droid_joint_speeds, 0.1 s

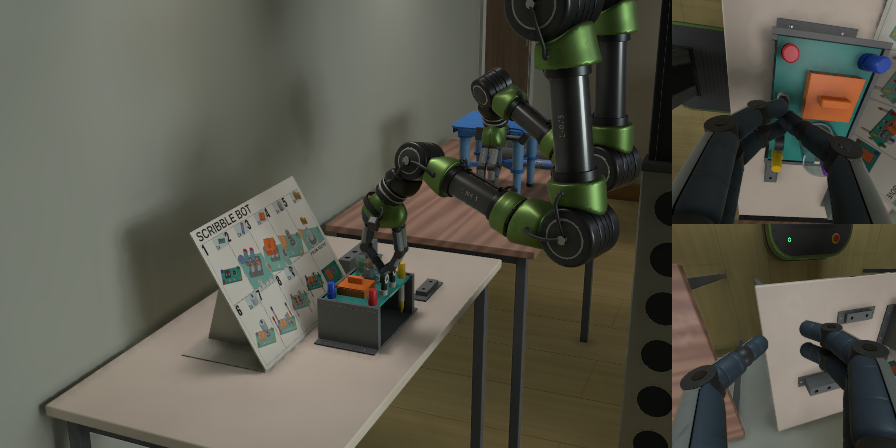R joints 24 -12 129 -24 -104 -124, 340 -350 952, 0 24 -97, -3 97 24, 30, tips 0 -24 146, 12 23 147, -12 23 146. L joints -18 -17 124 -14 -68 -160, 409 140 908, 2 0 -100, 100 3 2, 0, tips 0 4 144, 12 -5 145, -12 -3 146. Torso joints 694. Base. Camera -260 1708 1579, 42 -85 -32, -90 -43 -2

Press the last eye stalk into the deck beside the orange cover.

[0.00, 0.00, 0.00, 0.00, 0.00, 0.00, 0.77, 0.000, 0.000, 0.000, 0.000, 0.000, 0.000, 0.000, 0.000, 0.000, -0.01, 0.00, 0.00, -0.01, 0.00, 0.01, 1.00, 0.000, 0.000, 0.000, 0.000, 0.000, 0.000, 0.000, 0.000, 0.000, -0.001, 0.000, 0.000, 0.00]
